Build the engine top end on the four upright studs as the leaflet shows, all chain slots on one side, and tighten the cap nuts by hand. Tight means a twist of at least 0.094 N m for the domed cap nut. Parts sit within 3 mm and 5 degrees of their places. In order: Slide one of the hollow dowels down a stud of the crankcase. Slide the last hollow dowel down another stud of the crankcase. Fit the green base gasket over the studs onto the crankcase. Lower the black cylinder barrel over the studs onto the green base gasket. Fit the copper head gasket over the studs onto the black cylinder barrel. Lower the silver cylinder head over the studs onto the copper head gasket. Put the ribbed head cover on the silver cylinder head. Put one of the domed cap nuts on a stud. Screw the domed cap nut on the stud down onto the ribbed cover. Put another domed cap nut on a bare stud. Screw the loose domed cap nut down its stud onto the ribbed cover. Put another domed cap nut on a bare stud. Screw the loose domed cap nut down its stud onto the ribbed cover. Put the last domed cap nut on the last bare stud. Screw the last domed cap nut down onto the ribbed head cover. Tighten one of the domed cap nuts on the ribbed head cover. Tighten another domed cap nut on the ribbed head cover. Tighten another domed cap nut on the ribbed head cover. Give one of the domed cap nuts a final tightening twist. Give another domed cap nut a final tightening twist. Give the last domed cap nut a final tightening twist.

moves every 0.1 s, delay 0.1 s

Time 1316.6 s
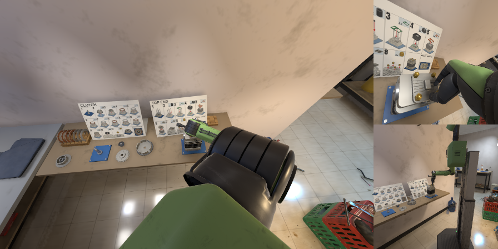C554 R515669352499600496552504585010t516530624i515565625m506543574r490540566e569616294 E451554

R522500488502500498500t499499500
R525502498502501496500i499494499
R514501512503500497500
R501500521502500498500i500499500
R485500521500500500500
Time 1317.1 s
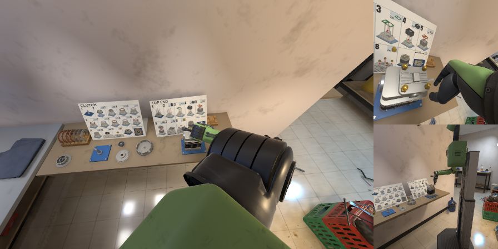C554 R523669352502600500552499585010t515529624i515565625m506543574r490540566e573611297 E451554

R477500512498500502500
R476499499497500504500
R481498489497500504500t515505501
R495500482t506504500i501495499
R508501480t501501500i501491499
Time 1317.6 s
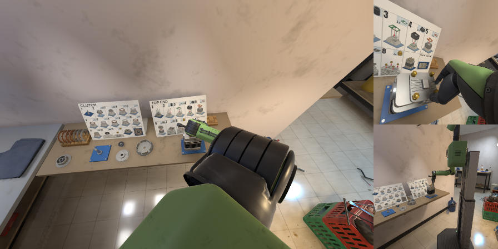C554 R515669352499600496552504585012t516529625i515568626m506543574r490540566e568616295 E451554

R520501488502500499500t498500500i500497499
R525501498503500497500t498499500
R516501511503500497500i500493498
R501500521502501498500i500499500
R485500520500501500500
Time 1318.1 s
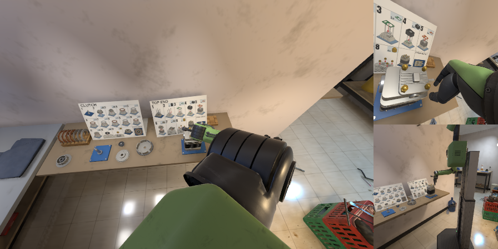C554 R523669352502600500552499585010t515529625i515563625m506543574r490540566e573611297 E451554

R476500512498500502500i500501501
R476499499497499503500t508503500
R481498488497499504500t516504501
R494499481i501494499
R506500480500500501500t501501500i502486498
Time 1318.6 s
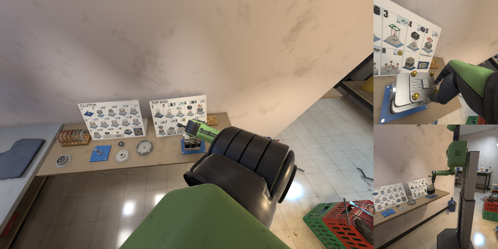C554 R515669352500600496552504585017t516529624i513578627m506543574r490540566e568616295 E451554

R513500490501500499500t498499500i503482497
R514500502503500498500t498499500i503485497
R510500505i502490497
Ri500499500
Ri499505501
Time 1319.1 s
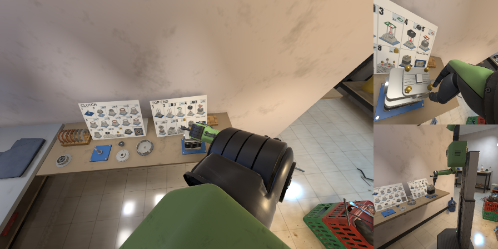C554 R522669350501600498553501585007t515529624i517558624m506543574r490540566e574612295 E451554

Ri499506502
Ri499504501
hold
hold
hold
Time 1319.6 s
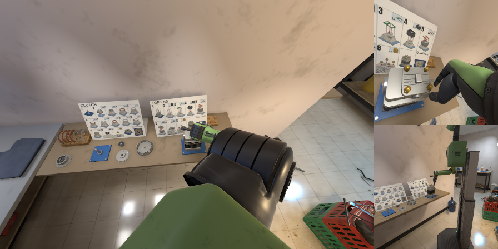C554 R522669350501600498552501585010t515529624i515564625m506543574r490540566e574612295 E451554

hold
hold
hold
R500495500501498499500
R499489501501495498500
R497485503502489498500
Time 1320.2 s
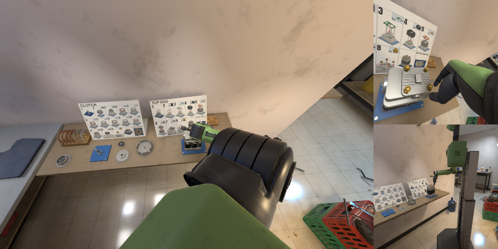C554 R522668350502600499551500586010t515529624i515564625m506543574r490540566e575610296 E451554

R495484504503482499500
R491487505504475500500
R489491503503473500500
R492495501502482500500
hold
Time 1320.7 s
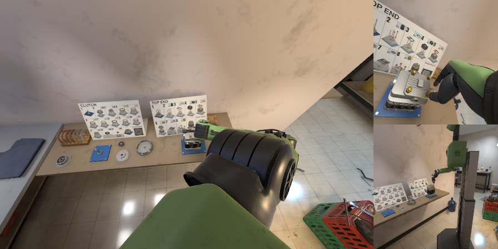C554 R518661352503600506515494599010t515529624i515564625m506543574r490540566e582599301 E451554

hold
hold
Ri500501500
Rt499496501i500507501m500500504
Rt499483502i500520502m499503520
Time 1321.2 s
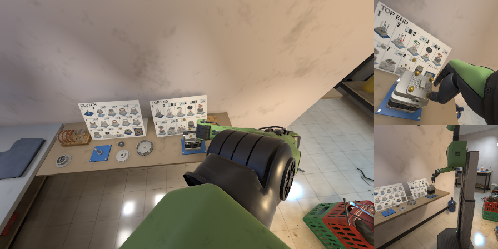C554 R518661352502600506513494599012t515528625i516566626m506543575r490540566e583599301 E451554

Rt500470501i502531501m498525542
R499500500t500466498i506531498m499549545
Rt501475497i505521497m500557528
Rt500487497i506511497m502536507
Rm502519500
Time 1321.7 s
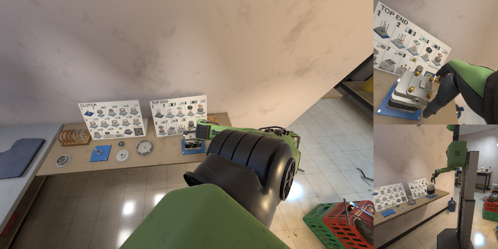C554 R518661352502600506513494599096t515490624i521604625m505599626r490540566e583600301 E451554

hold
R500500500
Rt500503501i500493501m500495500
Rt500511501i500483501m500488499
Rm500489500
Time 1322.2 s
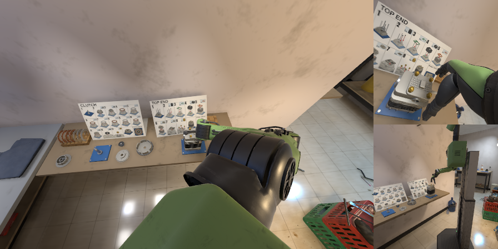C554 R518661353502600506513494599086t515495625i524593625m506598625r490540566e583599301 E451554

Rt500512500i500487500m500488500
Rt500511500i500487500m500488500
Rt500513500i500487500m500488500
Rt500513500i500488500m500488500
Rt500511500i500488500m500488500
